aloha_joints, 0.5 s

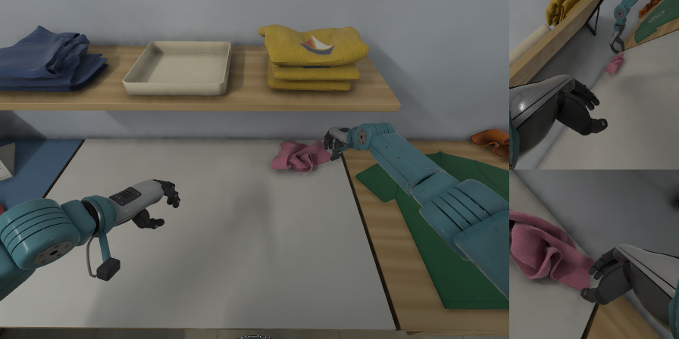R joints 58 18 -45 37 47 -35 -2, 691 -259 37, 12 2 -99, 98 17 12, 31, tips 15 24 124, 21 70 125, 4 70 125. L joints 2 52 -18 140 31 -57 22, 389 192 157, 23 -13 -97, -84 48 -26, 31, tips 15 -24 124, 21 -70 125, 4 -70 125. Torso joints 353. Base. Head 0 50. Camera 130 0 606, 65 0 -76, 0 -100 0
[0.043, 0.905, -0.321, 2.439, 0.548, -0.999, 0.386, 0.33, 0.015, -0.024, 0.124, 0.021, -0.070, 0.125, 0.004, -0.070, 0.125, 1.015, 0.322, -0.781, 0.645, 0.821, -0.603, -0.040, 0.33, 0.015, 0.024, 0.124, 0.021, 0.070, 0.125, 0.004, 0.070, 0.125, 0.353, 0.000, 0.000, 0.000, -0.001, 0.867]

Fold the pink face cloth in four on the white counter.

[0.043, 0.905, -0.321, 2.439, 0.547, -1.000, 0.386, 0.34, 0.015, -0.023, 0.124, 0.021, -0.070, 0.125, 0.004, -0.070, 0.125, 1.022, 0.283, -0.775, 0.555, 0.851, -0.553, -0.099, 0.33, 0.015, 0.024, 0.124, 0.021, 0.071, 0.125, 0.004, 0.070, 0.125, 0.353, 0.000, 0.000, 0.000, -0.001, 0.864]
